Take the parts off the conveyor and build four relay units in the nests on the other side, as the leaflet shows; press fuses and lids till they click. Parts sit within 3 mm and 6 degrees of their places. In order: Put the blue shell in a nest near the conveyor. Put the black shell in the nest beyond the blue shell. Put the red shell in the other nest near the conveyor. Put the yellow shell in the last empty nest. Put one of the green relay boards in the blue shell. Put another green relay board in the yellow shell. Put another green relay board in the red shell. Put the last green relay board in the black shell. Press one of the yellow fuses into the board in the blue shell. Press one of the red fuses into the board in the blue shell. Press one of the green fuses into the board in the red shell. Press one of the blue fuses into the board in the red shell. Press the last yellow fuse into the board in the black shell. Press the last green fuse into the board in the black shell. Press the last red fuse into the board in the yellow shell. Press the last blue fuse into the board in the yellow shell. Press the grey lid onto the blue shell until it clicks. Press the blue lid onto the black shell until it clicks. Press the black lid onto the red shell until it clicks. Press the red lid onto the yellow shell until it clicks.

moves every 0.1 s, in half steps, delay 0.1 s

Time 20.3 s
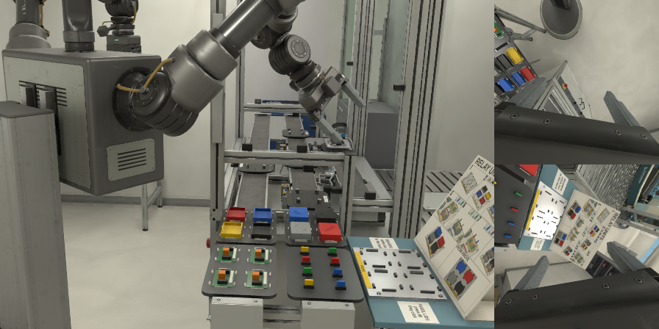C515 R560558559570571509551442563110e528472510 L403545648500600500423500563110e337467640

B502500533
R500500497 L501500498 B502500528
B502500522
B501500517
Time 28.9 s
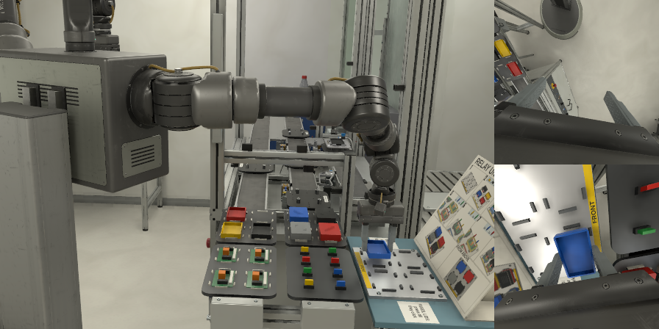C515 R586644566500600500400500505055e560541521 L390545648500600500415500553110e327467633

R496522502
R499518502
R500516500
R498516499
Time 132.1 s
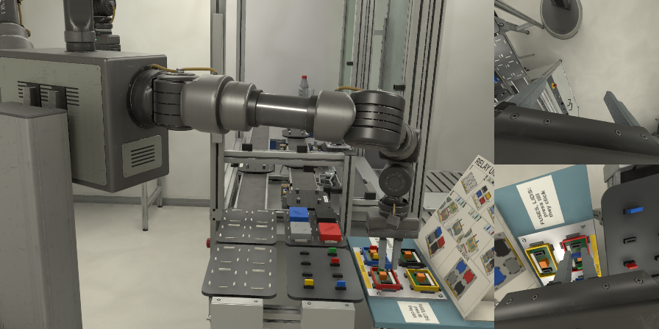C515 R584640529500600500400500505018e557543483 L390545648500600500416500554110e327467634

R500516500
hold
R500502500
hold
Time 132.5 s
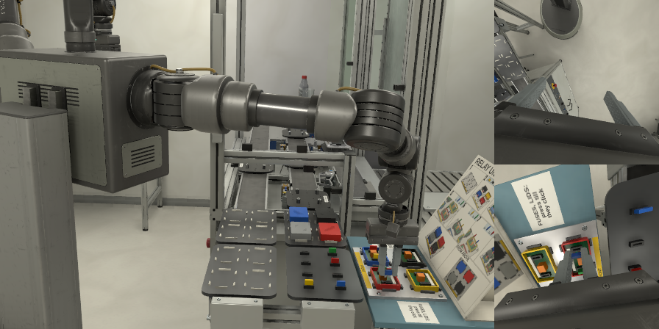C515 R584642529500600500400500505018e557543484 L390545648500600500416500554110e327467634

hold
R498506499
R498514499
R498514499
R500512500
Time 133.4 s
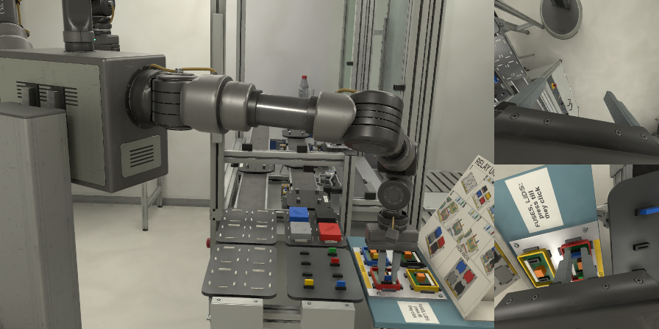C515 R584646529500600500400500505018e557545485 L389545648500600500416500554110e327467634

hold
R504518498
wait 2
R504510498
R501504498499500502510
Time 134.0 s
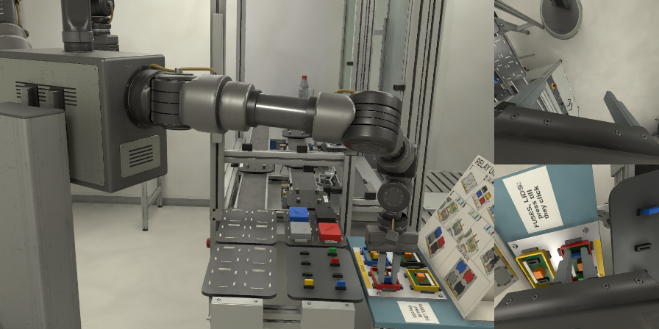C515 R584647529500600500400500505018e557545485 L389545648500600500416500554110e327467634

R501504498500500500508
R501504498500500500500
hold
R497494500
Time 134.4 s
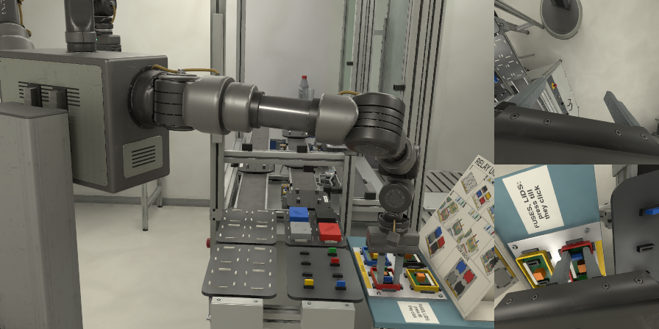C515 R584648529500600500400500505026e557545485 L391545648500600500416500554110e327468634

R497486500
R499474502
R493452499
R480436496
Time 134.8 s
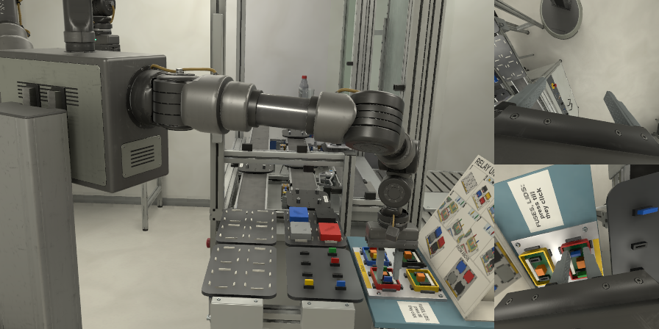C515 R584643529500600500400500505026e557544484 L390545649500600500416500554110e327467634

R443448487
R409472481500500500503
R391488477
R389496478
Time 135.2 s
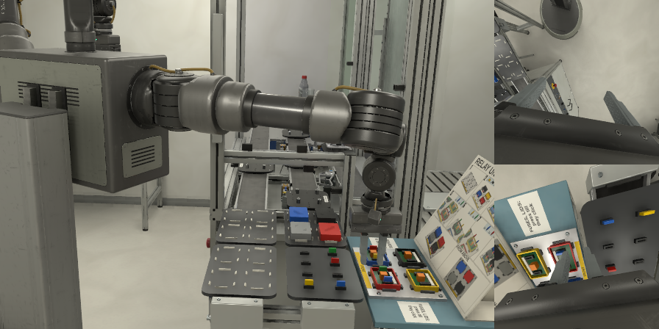C515 R567634526501600500400501505029e553542472 L390545648500600500416500554110e327467634

R391502477
R394504480
R405504483
R420504483
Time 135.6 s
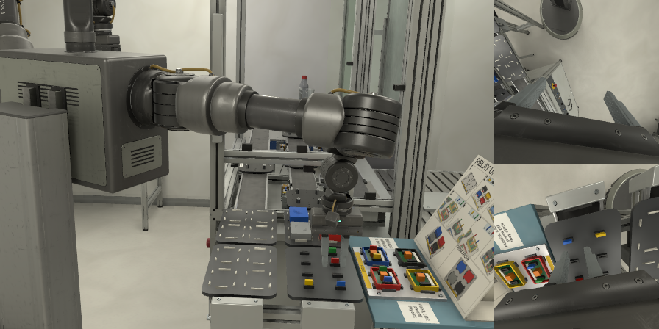C515 R548634522501600500400501505029e550543467 L390545648500600500416500554110e327467634

R441514487
R462524492
R481526497
R493520499
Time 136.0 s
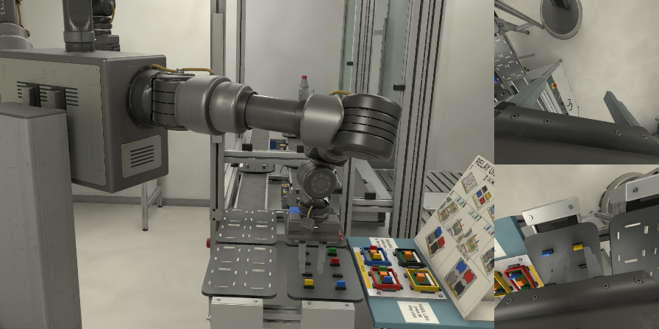C515 R537638519500600500400500505029e550543466 L390545648500600500416500554110e327467634

hold
hold
hold
R500500500
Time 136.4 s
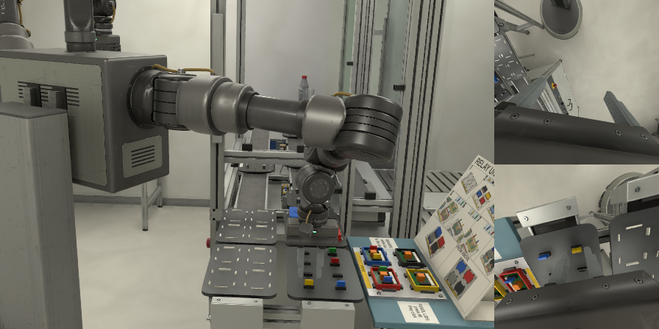C515 R537640519500600500400500505029e550544467 L390545648500600500416500554110e327467634

hold
R500506500
R500514500
R500520500
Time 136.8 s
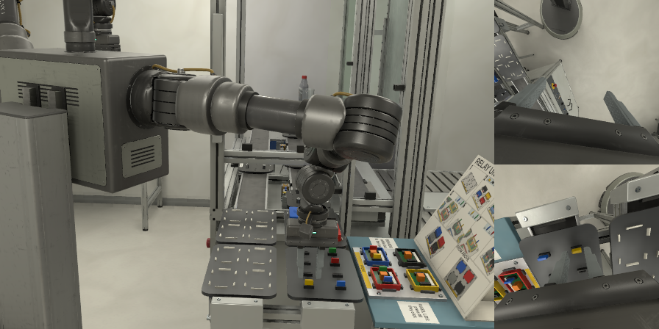C515 R536640519500600500400500505029e550544467 L390545648500600500416500554110e327467634

R500522500
R498518499
R500508500
hold
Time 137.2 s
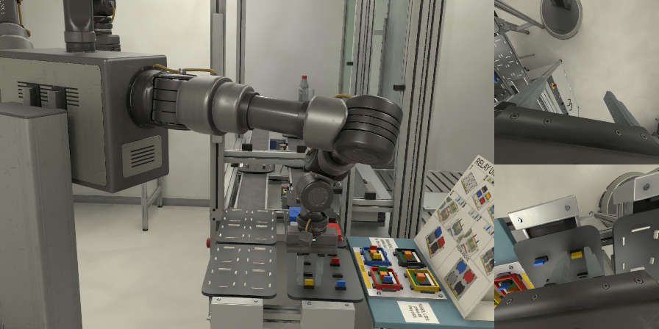C515 R536644519500600500400500505029e551545469 L390545648500600500416500554110e327467634

R500500500
R500500500500500500471
hold
hold
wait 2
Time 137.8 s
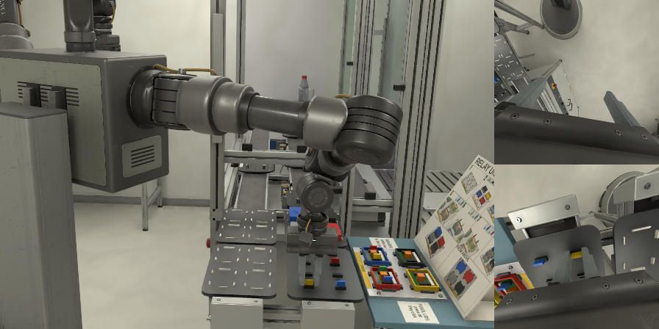C515 R537645519500600500400500505018e551545469 L390545648500600500416500554110e327467634

hold
R498494499
R498482499
R507466504
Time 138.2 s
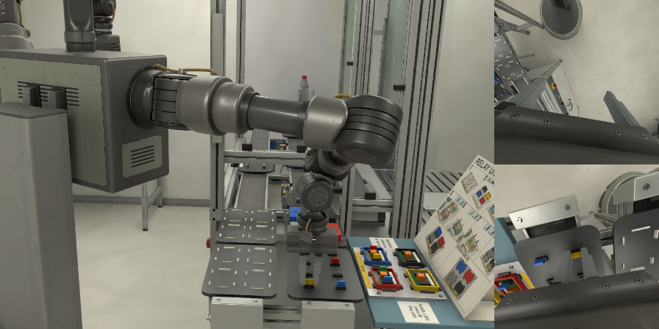C515 R537644519500600500400500505018e551545468 L390545648500600500416500554110e327467634

R521450512
R544452526
R571472540
R590492551e524492543
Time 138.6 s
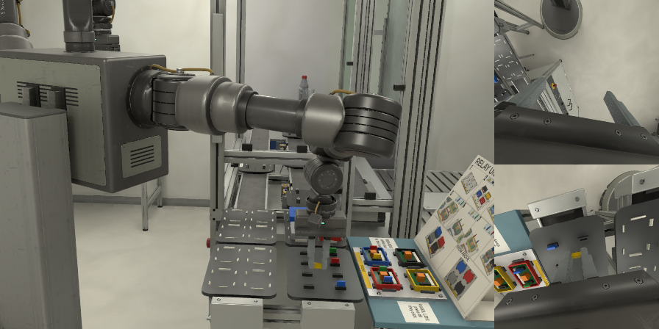C515 R543635523500600500400500505018e550543467 L390545648500600500416500554110e327467634

R597500555e525492552
R597500555e524490556
R596500554
R594498552
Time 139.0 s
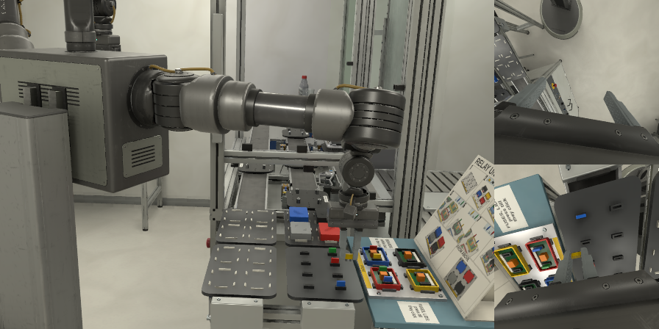C515 R564634534499600500400499505018e555542478 L390545649500600500416500554110e327467634

R594500552
R594500552
R596500554
R594500552
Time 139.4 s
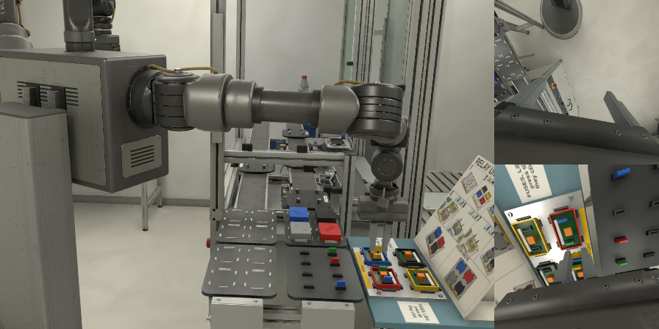C515 R584634546499600500400499505018e559541494 L390545648500600500416500554110e327467634

R591502550e505498603
R581506544500498497500
R569512539500498497500
R549524528
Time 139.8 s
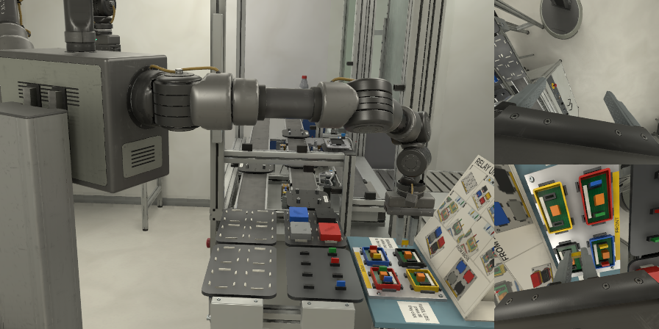C515 R602635556499600500400499504018e561541515 L390545649500600500416500554110e327467634

R531536516
R515536504
R504528498
R500514497
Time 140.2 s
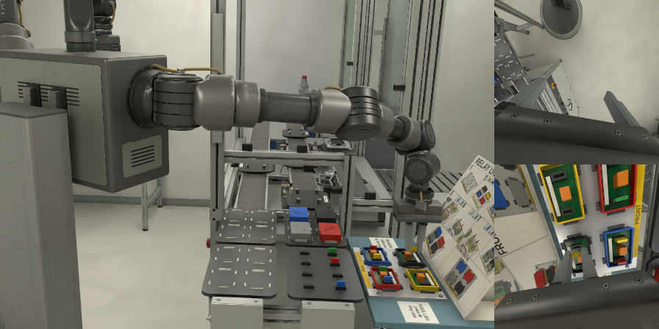C515 R608641559500600500400500504018e558548529 L390545649500600500416500554110e327467634

R498506499
hold
hold
hold
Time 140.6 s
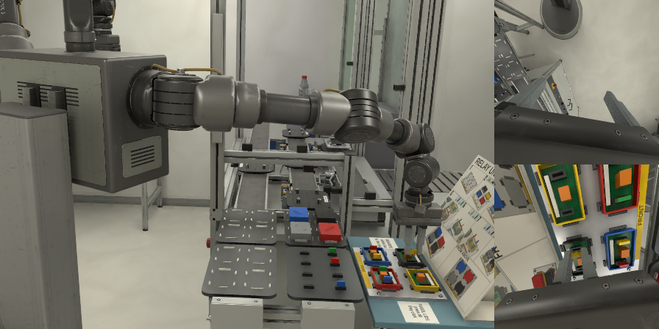C515 R608642559500600500400500504018e558549530 L390545648500600500416500554110e327467634

R500506500
R501512498
R500514500
R500514500
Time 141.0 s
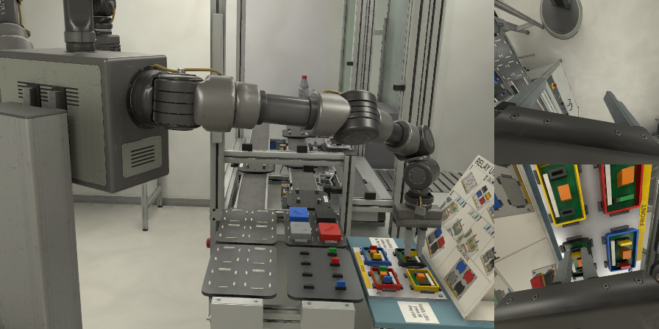C515 R608644559500600500400500504018e558550530 L390545648500600500416500554110e327467634

R499514502
R498516499
R500522500
R503526500
